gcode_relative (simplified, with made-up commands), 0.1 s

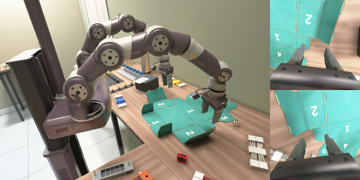R 571 -204 974, -2 18 -98, -13 97 18, 60. L 521 186 973, 2 -17 -98, -13 98 -18, 60. Base. Camera 172 -792 1461, 12 89 -44, 97 -20 -13

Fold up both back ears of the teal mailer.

T1 G91 G1 X1.7 Y14.7 Z-9.7 A-1.8 B-0.3 C0.0 S60.1
T2 G91 G1 X5.5 Y-13.7 Z-9.8 A1.8 B0.1 C0.2 S60.0
